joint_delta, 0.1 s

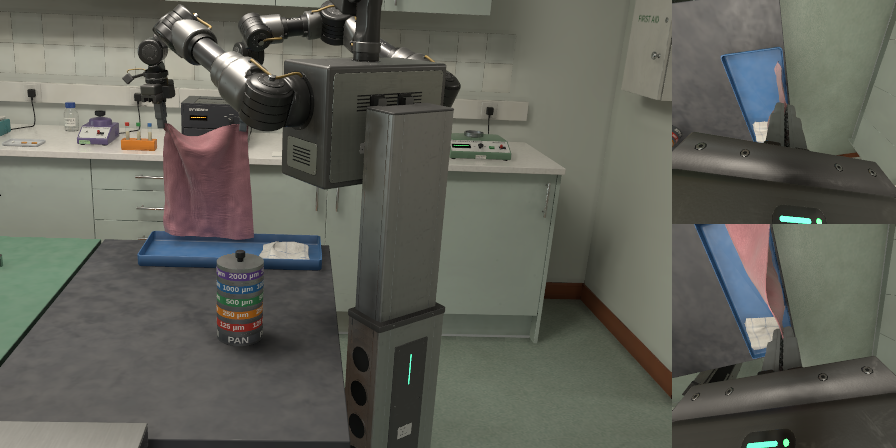R joints 117 -8 -108 75 -74 26 118, 553 38 373, 10 2 -100, 82 -57 7, 2. L joints 113 7 -134 44 -72 49 163, 687 232 374, 1 -10 -99, 58 -81 9, 3. Torso joints 897. Base. Camera -1247 1080 743, 75 -59 -30, -60 -80 5

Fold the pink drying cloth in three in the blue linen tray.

R501499499498500501499498 L500504505503502493501502
